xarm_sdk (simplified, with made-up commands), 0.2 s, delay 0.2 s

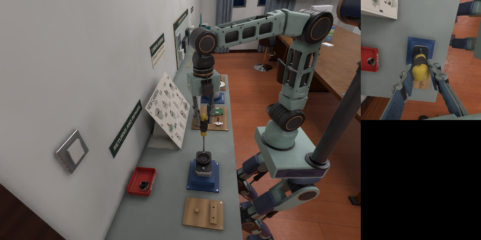R 396 104 303, -1 0 -100, -96 -26 1, 31. Base. Camera 438 657 731, 7 -79 -61, -100 -3 -7
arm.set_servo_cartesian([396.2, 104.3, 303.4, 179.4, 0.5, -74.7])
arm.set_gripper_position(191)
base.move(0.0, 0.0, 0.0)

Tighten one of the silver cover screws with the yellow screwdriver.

arm.set_servo_cartesian([393.0, 103.1, 296.7, 179.7, 0.5, -33.9])
arm.set_gripper_position(0)
base.move(0.0, -0.2, 0.0)
